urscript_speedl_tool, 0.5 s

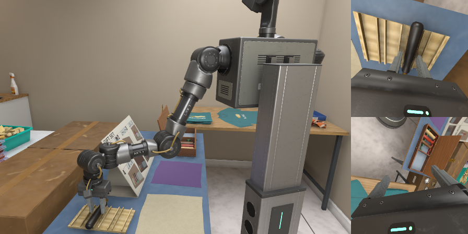R 395 182 1651, -38 89 -25, -74 -45 -50, 110. L -295 582 744, 1 100 5, -99 0 13, 36. Base. Camera 622, 0 27 96, 100 -1 0

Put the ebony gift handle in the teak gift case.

speedl(in_tool([0.000, 0.000, 0.000, 0.00, 0.00, 0.00]), a=5) # right
rq_move(0) # right
speedl(in_tool([-0.001, 0.000, 0.014, 0.00, 0.00, 0.00]), a=5) # left
rq_move(254) # left
set_base([0.000, 0.000, 0.000])
